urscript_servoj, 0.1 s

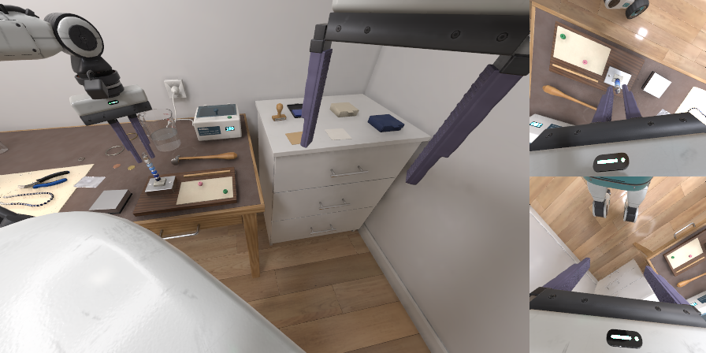R joints 134 2 -96 75 -46 97 -106, 369 51 309, 0 0 -100, 0 100 0, 128. L joints 34 120 -36 107 113 -86 73, 281 542 154, 0 1 -100, -96 28 0, 22. Torso joints 227. Camera 139 46 450, 60 40 -69, 55 -83 0
servoj([2.3443, 0.0288, -1.6771, 1.3152, -0.8021, 1.6919, -1.8473]) # right
rq_move(0) # right
servoj([0.6015, 2.0875, -0.6212, 1.8696, 1.9805, -1.4938, 1.2705]) # left
rq_move(212) # left
set_torso([0.227])

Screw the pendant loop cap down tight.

servoj([0.5569, 2.1170, -0.6116, 1.8677, 2.0100, -1.4606, 1.5856]) # left
